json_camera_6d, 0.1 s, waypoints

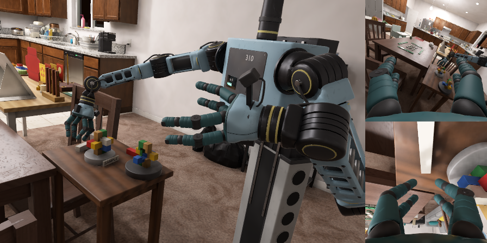R -434 58 1088, -26 96 -9, 91 22 -34, 33, tips 18 -25 131, 19 25 131, -19 25 131, -19 -25 131. L 11 -20 488, -88 -16 44, 45 -55 71, 112, tips 19 66 131, 19 -66 131, -19 -66 131, -19 66 131. Base. Camera 1251, 11 -95 -30
{"right": {"position": [-0.434, 0.058, 1.088], "rotation": [0.310, 0.169, 0.936, 0.914, 0.218, -0.342], "gripper": 0.033, "thumb": [0.018, -0.025, 0.131], "index": [0.019, 0.025, 0.131], "middle": [-0.019, 0.025, 0.131], "ring": [-0.019, -0.025, 0.131]}, "left": {"position": [0.011, -0.020, 0.488], "rotation": [-0.126, -0.821, -0.556, 0.450, -0.547, 0.706], "gripper": 0.112, "thumb": [0.019, 0.066, 0.131], "index": [0.019, -0.066, 0.131], "middle": [-0.019, -0.066, 0.131], "ring": [-0.019, 0.066, 0.131]}, "base": [0.000, 0.000, 0.000]}

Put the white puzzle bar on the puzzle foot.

{"right": {"position": [-0.435, 0.062, 1.089], "rotation": [0.310, 0.169, 0.936, 0.913, 0.223, -0.343], "gripper": 0.033, "thumb": [0.018, -0.025, 0.131], "index": [0.019, 0.025, 0.131], "middle": [-0.019, 0.026, 0.131], "ring": [-0.019, -0.025, 0.131]}, "left": {"position": [0.012, -0.020, 0.488], "rotation": [-0.124, -0.822, -0.556, 0.451, -0.546, 0.706], "gripper": 0.112, "thumb": [0.019, 0.066, 0.131], "index": [0.019, -0.066, 0.131], "middle": [-0.019, -0.066, 0.131], "ring": [-0.019, 0.066, 0.131]}, "base": [0.000, 0.000, 0.001]}
